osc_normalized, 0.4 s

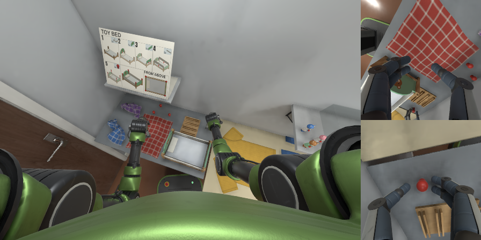R 559 -271 25, 0 0 -100, -89 46 0, 42, tips 0 -30 145, 12 29 146, -12 29 147. L 463 208 172, 0 0 -100, 98 21 0, 42, tips 0 30 145, 12 -29 147, -12 -29 147. Base. Camera 98 -4 1005, 47 -3 -88, -6 -100 0

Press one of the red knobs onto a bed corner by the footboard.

[0.000, 0.000, 0.000, 0.000, 0.000, 0.000, 0.47, 0.000, 0.025, 0.000, 0.000, -0.032, 0.000, 0.000, -0.032, 0.000, 0.000, 0.000, 0.000, 0.000, 0.000, 0.000, 0.34, 0.000, 0.000, 0.000, 0.000, 0.000, 0.000, 0.000, 0.000, 0.000, 0.000, 0.000, 0.000]
